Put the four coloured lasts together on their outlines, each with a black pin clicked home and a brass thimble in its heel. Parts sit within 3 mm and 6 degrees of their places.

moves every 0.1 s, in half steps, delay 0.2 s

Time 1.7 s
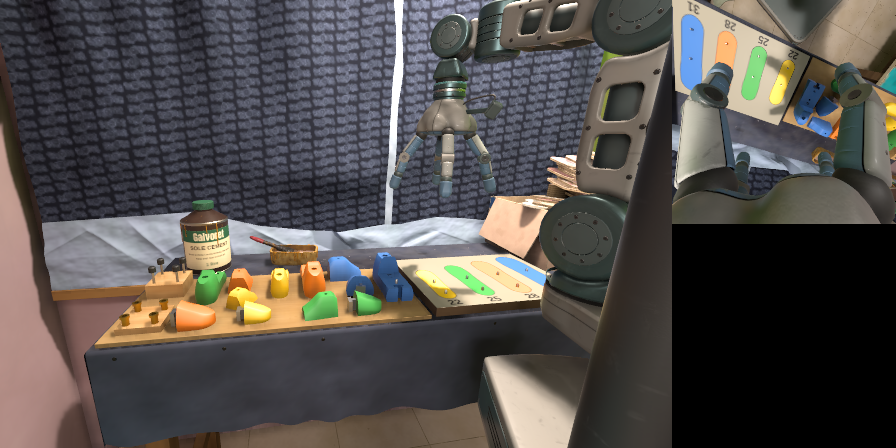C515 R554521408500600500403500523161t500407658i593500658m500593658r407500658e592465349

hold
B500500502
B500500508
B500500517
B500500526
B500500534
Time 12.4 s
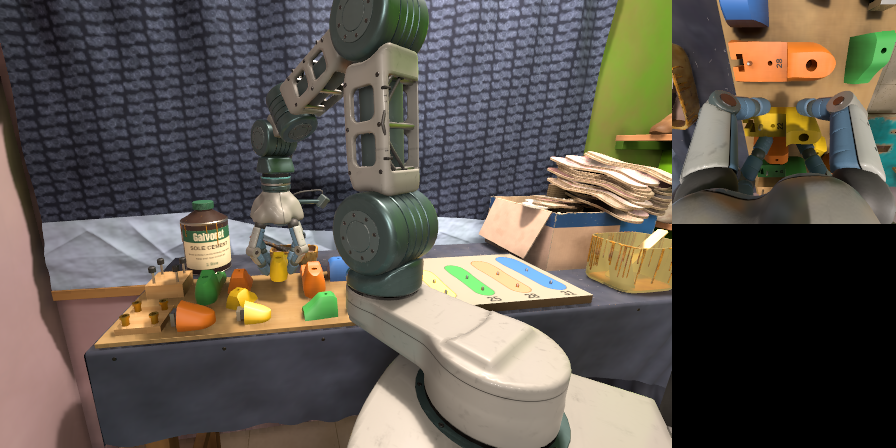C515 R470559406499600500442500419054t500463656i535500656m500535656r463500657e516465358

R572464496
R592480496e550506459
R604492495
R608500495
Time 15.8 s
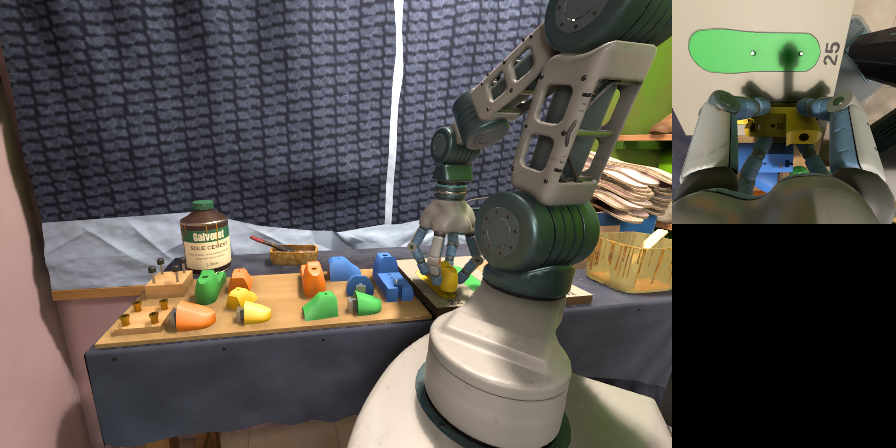C515 R557569402500600499443499418054t500463656i535500656m500535656r464500656e573466343

R500510500i483499494m498483494r521499492e503498512
R498510500i483499494m498483494r521499492e501500510
R500512498t500511496i485499495m498485495r519499493e503500510
Rt500505498i493500498m499493498r509500497e503500508
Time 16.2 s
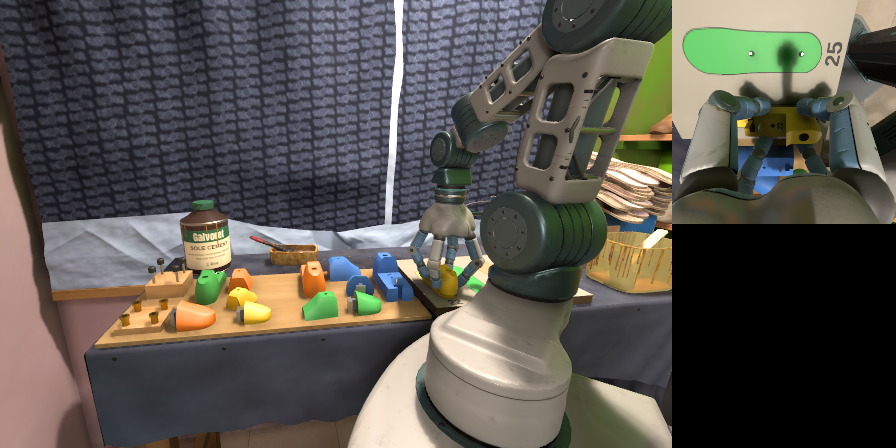C515 R557571402500600498443499418054t500463656i535500656m500535656r464500656e574466345

Rt500499500i501500500m500501500r499500500
R500500500t500497500i503500500m500503500r497500500
Rt500497500i503500500m500503500r497500500
hold
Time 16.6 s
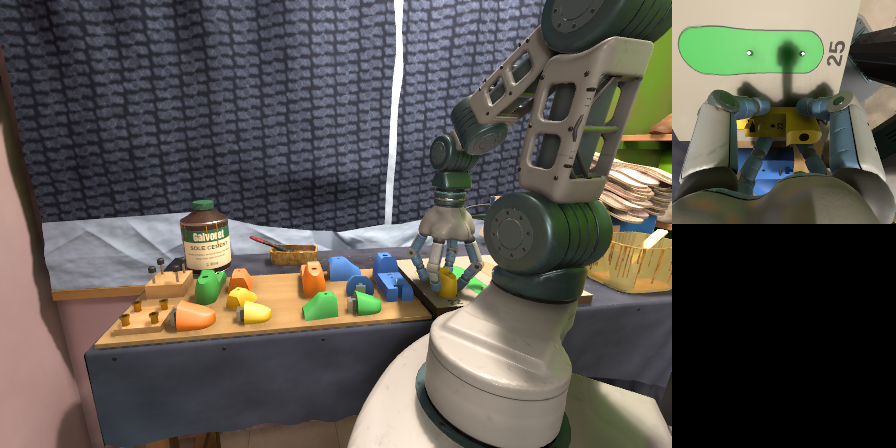C515 R557572402500600499443499418058t500460656i538500657m500538657r461500656e574465346

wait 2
R500488500
R500472500t500495500i507500500m500506500r494500500e513500487
R498450500t500494501i508500501m500508501r494500501e522502478
R496434500500502500500r494500501e521502474
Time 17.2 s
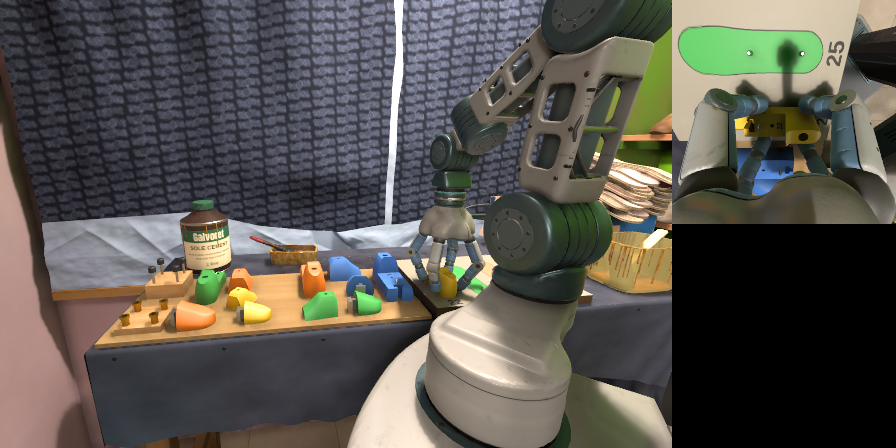C515 R557569402500600499442499418063t500458656i540500657m500540657r459500656e575466344

R484432500498506500500t500497501e514504476
R468442499498512500500i502500500m500502500r498500500
R444460502498520500500
R422476502500526500500m500501500r499500500
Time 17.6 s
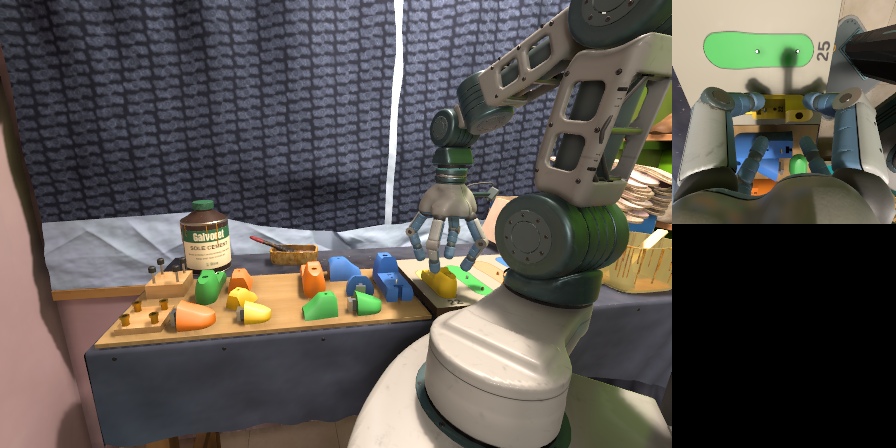C515 R555557402500600498440499420075t500453657i547500658m500546657r453500657e579466340

R406490504500532500500
R398498503500538500500
R392500503500540500500
R392500503500538500500
